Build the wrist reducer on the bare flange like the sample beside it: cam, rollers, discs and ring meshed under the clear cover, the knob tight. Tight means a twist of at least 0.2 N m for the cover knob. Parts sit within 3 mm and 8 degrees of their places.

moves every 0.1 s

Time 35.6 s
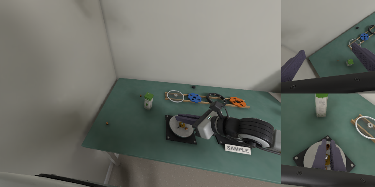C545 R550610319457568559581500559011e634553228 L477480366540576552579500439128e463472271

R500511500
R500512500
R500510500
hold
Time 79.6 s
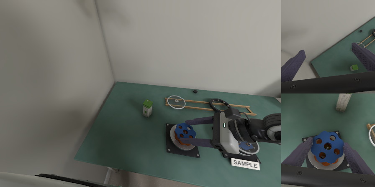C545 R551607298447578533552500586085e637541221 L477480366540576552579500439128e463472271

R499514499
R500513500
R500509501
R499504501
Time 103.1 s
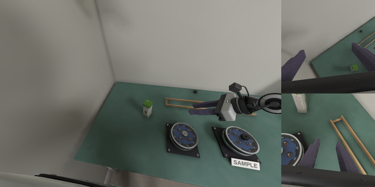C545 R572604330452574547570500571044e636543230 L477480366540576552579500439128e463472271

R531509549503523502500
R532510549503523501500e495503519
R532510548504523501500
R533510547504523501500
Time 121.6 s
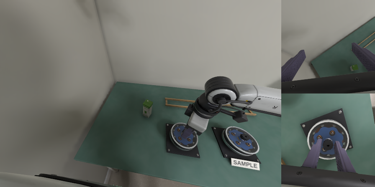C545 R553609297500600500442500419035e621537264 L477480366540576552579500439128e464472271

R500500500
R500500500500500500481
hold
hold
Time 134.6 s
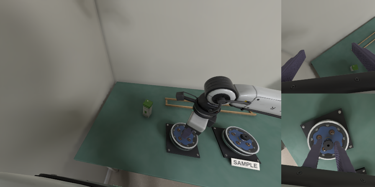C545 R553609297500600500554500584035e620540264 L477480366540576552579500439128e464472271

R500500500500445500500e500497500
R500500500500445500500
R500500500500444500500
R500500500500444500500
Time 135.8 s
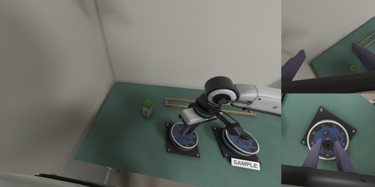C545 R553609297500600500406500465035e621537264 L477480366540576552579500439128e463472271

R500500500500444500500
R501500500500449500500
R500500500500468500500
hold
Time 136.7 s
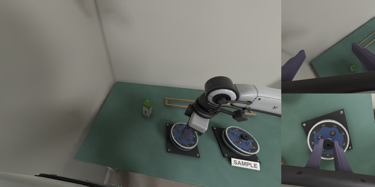C545 R553609297500600501443500418026e621537264 L477480366540576552579500439128e463472271

hold
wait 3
R500500499500523500500
R500500499500546500500
R500500499500555500500e499499501
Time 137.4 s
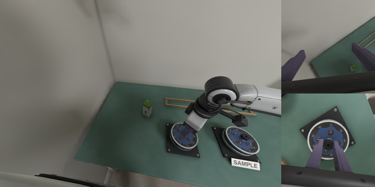C545 R553609297500600501419500441026e621538264 L477480366540576552579500439128e463472271

R500500499500556500500
R500500499500556500500
R499499499500556501500
R499499499500556501500e501499499
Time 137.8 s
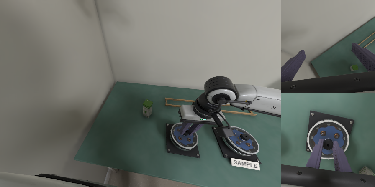C545 R553609297500600501402500520026e620538264 L477480366540576552579500439128e463472271

R499499499500556501500
R499499499500556501500
R499499499500556501500
R499499499500556501500
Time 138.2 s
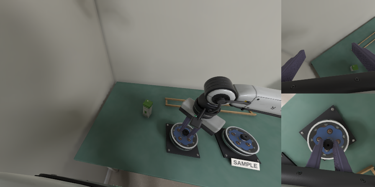C545 R553609297501600500449500586026e620539264 L477480366540576552579500439128e463472271

R499499499500556501500e501499499
R499499499500556501500
R499499499501555501500
R499499500501555501500
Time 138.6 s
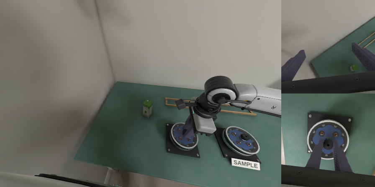C545 R553609297500600500530500596026e620539264 L477480366540576552579500439128e463472271

R499499500500556500500
R499499500500556500500
R499499500501555500500e500499500
R499499500501555500500
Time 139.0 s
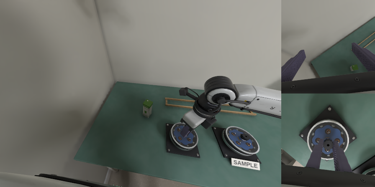C545 R553609297500600500591500542026e620540264 L477480366540576552579500439128e463472271

R499499500501556500500
R499499500501556500500
R499499500500555500500e499499501
R499499500500555500500
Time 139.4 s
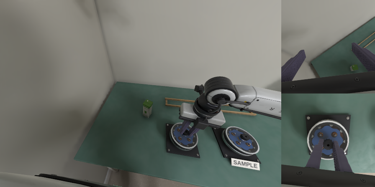C545 R553609297500600500592500461026e620541264 L477480366540576552579500439128e463472271

R500499500500555500500
R500499500500556500500
R500499500500556500500
R500499500501555500500e501500499
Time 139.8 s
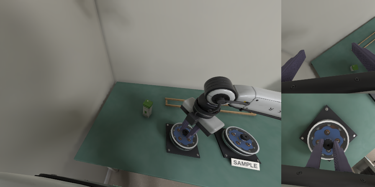C545 R553610297500600500532500405026e620542264 L477480366540576552579500439128e464472271

R500499500501551500510
R500499500500532500509
R500499499500512500500
hold
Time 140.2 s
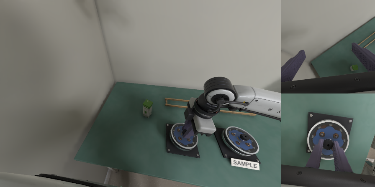C545 R553610297500600500484500401035e620542264 L477480366540576552579500439128e464472271

R500499500
hold
R500500500500496500500
R500500500500478500500
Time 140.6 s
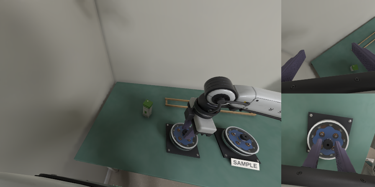C545 R553609297500600500486500401035e620542264 L477480366540576552579500439128e464472271

R500500500500460500500
R500500500500451500500e502496499
R500500500500449500500
R500500500500449500500
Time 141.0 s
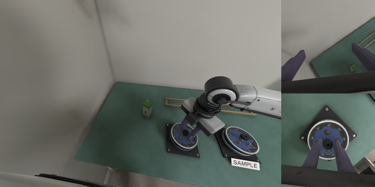C545 R553609297500600500551500414035e621541264 L477480366540576552579500439128e464472271

R500500500500450500500 L500500500
R500500500500450500500
R500500500500449500500e499496501
R500500500500449500500
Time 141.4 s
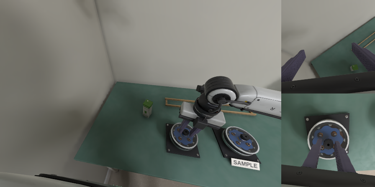C545 R553609297500600500596500473035e620540264 L477480366540576552579500439128e464472271

R500500500500449500500
R500500500500449500500
R500500500500449500500
R500500500500450500500
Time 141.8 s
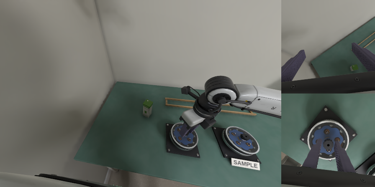C545 R553609297500600500588500548035e620540264 L477480366540576552579500439128e463472271

R500500500500450500500e500496500
R500500500500449500500
R500500500500449500500
R500500500500449500500
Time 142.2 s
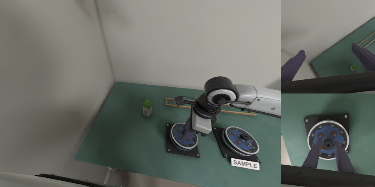C545 R553609297500600500531500595035e621539264 L477480366540576552579500439128e464472271

R500500500500449500500
R500500500500450500500
R500500500500453500500e499496501
R500500500500470500500
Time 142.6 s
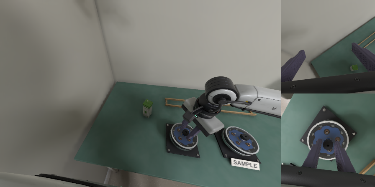C545 R553609297500600500458500591035e621539264 L477480366540576552579500439128e464472271

hold
hold
R500500500500500499481
hold
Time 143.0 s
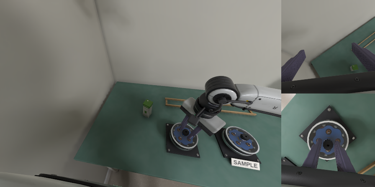C545 R553609297500600500449500586035e620538264 L477480366540576552579500439128e463472271

hold
hold
hold
hold
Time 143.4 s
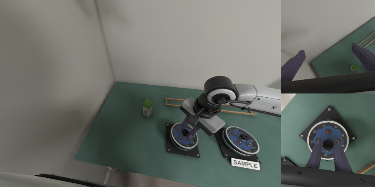C545 R553609297501600500449500586026e620538264 L477480366540576552579500439128e463472271

hold
hold
R500500500500521501500
R500500500500541501500
R500500500500548500500
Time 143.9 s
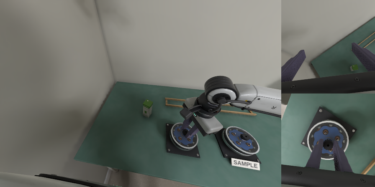C545 R553609297500600500486500599026e620539264 L477480366540576552579500439128e464472271

R500500500500548500500
R500500500500548500500e502498499
R500500499500549500500
R500500499500549500500
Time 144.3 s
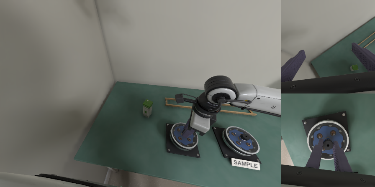C545 R553609297500600500556500583026e620538264 L477480366540576552579500439128e463472271

R500500499500548500500
R500500499500548500500
R500500499500549500500
R500500499500549500500
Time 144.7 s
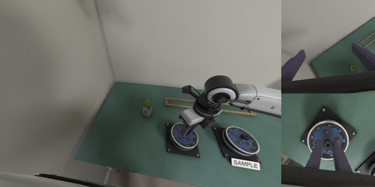C545 R553609297500600500597500524026e620540264 L477480366540576552579500439128e463472271

R500500499500549500500e501500499
R500500499500549500500
R499500499500548500500
R499500499500549500500
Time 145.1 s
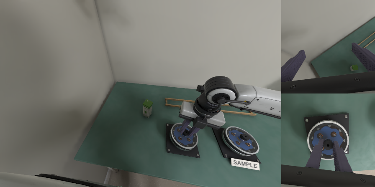C545 R553609297500600500589500454026e620541264 L477480366540576552579500439128e464472271

R499500499500548500500
R499500499500540500500e499498501
R499500500500532500500
R500500500500529500500
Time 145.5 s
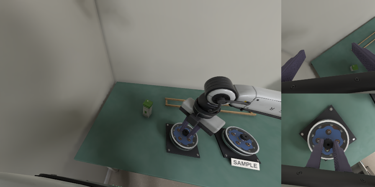C545 R553609297500600500551500414026e620541264 L477480366540576552579500439128e464472271

R500500500500529500500
R500500500500529500500
R500500500500529500500
R501500500500529500500
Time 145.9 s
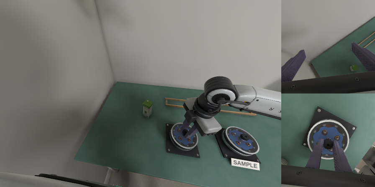C545 R553609297500600500511500401026e620542264 L477480366540576552579500439128e464472271

R501500500500527500500
R501500500500517500500
R500500499500507500500
hold
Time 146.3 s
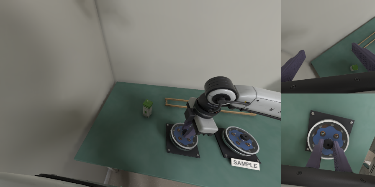C545 R553609297500600500491500400026e620542263 L477480366540576552579500439128e464472271

hold
R500500499500501500510
R500500499500501500509
hold
hold
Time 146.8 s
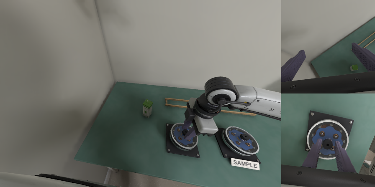C545 R553609297500600500491500400036e621542263 L477480366540576552579500439128e464472271

hold
R500500501
hold
hold
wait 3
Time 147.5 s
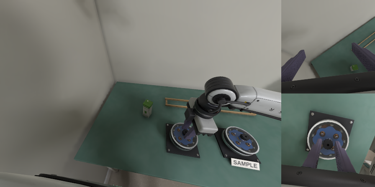C545 R553609297500600500490500400035e621542263 L477480366540576552579500439128e464472271

R500488500500500500525
R500477499500499500500
R500474496500493500500
R501476492500486500500e502486498
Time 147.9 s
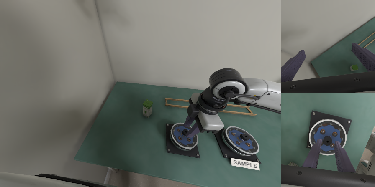C545 R553602296500600501495501400035e621539263 L477480366540576552579500439128e464472271

R502479488500483499500
R501482486500483500500
R501484485499484500500
R502485484499485500500
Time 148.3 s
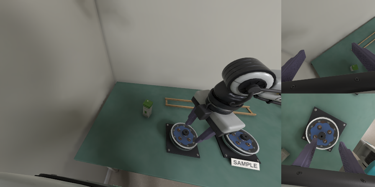C545 R554593290500600500520500402060e623534261 L477480366540576552579500439128e464472271

R501485486500487500500
R501487489500491500500
R500493494
R500498498
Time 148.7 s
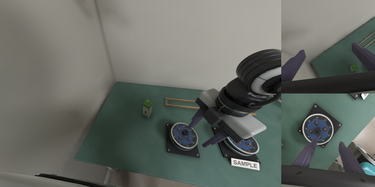C544 R554588286500600501533501406060e624532259 L477480366540576552579500439128e464472271

hold
hold
hold
hold
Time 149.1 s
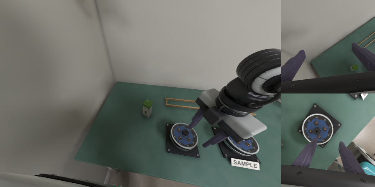C545 R554588286500600501533501406060e624532259 L477480366540576552579500439128e464472271

hold
hold
hold
